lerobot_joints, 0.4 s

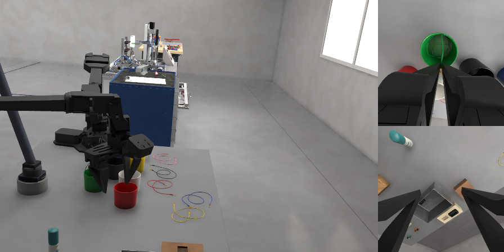R joints 27 -1 90 -3 87 60, 393 -314 228, 8 -2 -100, 55 84 3, 66. L joints 72 13 95 -5 70 88, 207 75 116, 10 -2 -100, -25 97 -5, 2. Camera 629 -1118 649, -9 95 -30, 99 12 9
{"right_j1.pos": 26.6, "right_j2.pos": -0.8, "right_j3.pos": 90.5, "right_j4.pos": -2.7, "right_j5.pos": 86.9, "right_j6.pos": 59.9, "right_grip.pos": 100, "left_j1.pos": 71.9, "left_j2.pos": 12.6, "left_j3.pos": 94.6, "left_j4.pos": -5.1, "left_j5.pos": 69.8, "left_j6.pos": 87.8, "left_grip.pos": 4}

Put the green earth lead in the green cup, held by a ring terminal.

{"right_j1.pos": 26.6, "right_j2.pos": -0.8, "right_j3.pos": 90.5, "right_j4.pos": -2.7, "right_j5.pos": 86.9, "right_j6.pos": 59.9, "right_grip.pos": 100, "left_j1.pos": 71.7, "left_j2.pos": 18.9, "left_j3.pos": 98.0, "left_j4.pos": -5.2, "left_j5.pos": 60.4, "left_j6.pos": 107.3, "left_grip.pos": 0}
